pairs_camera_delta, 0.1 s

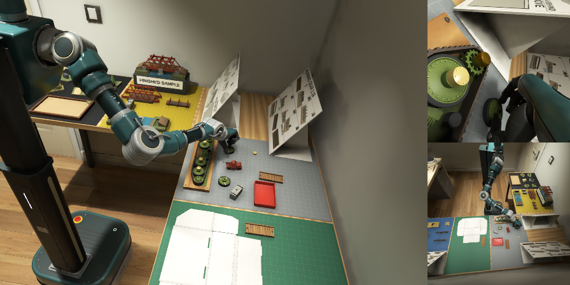R 73 29 1264, 35 76 55, 24 -64 73, 14, tips 17 26 106, 17 67 108, 7 43 74, -10 40 66, -21 39 60. Base. Camera 826, 9 -77 -63

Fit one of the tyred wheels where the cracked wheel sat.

position x=+0 y=+2 z=+1 rotation rx=+0.0 ry=+0.0 rz=-0.1 grip=-1 thumb thumb_x=+0 thumb_y=-1 thumb_z=+0 middle middle_x=+0 middle_y=+0 middle_z=+0 ring ring_x=+0 ring_y=+0 ring_z=+0 little little_x=+0 little_y=+0 little_z=+0 | base forward=+0 left=+0 turn_left=+0.0
